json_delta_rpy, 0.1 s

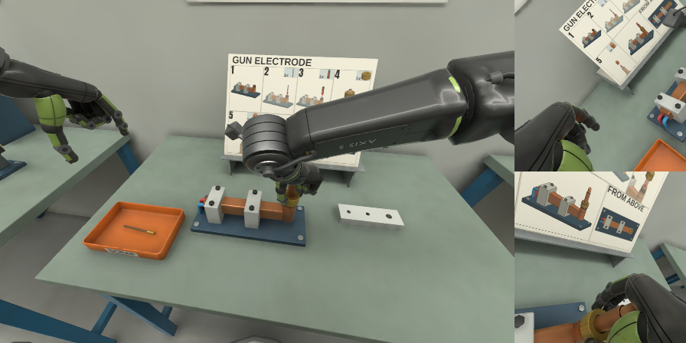R 414 -17 969, -1 0 -100, 78 -62 0, 31, tips 15 24 124, 24 70 125, 7 71 125, -10 43 56, -22 42 51. L 354 342 1122, 0 0 -100, -95 30 0, 54, tips 15 1 124, 15 -94 126, 6 -43 74, -10 -41 66, -22 -39 59. Base. Head 9 41. Camera 104 16 1310, 74 11 -66, 15 -99 0

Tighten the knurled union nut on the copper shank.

{"right": {"position": {"x": 0.5, "y": 0.1, "z": -0.2}, "rotation": {"roll": 0.3, "pitch": 0.1, "yaw": -12.0}, "grip": 0.17, "thumb": {"thumb_x": -0.8, "thumb_y": -1.9, "thumb_z": 1.0}, "index": {"index_x": 0.3, "index_y": 0.3, "index_z": 1.0}, "middle": {"middle_x": -0.8, "middle_y": 1.3, "middle_z": 0.9}}, "left": {"position": {"x": 0.6, "y": -0.2, "z": -0.1}, "grip": 0.56}}
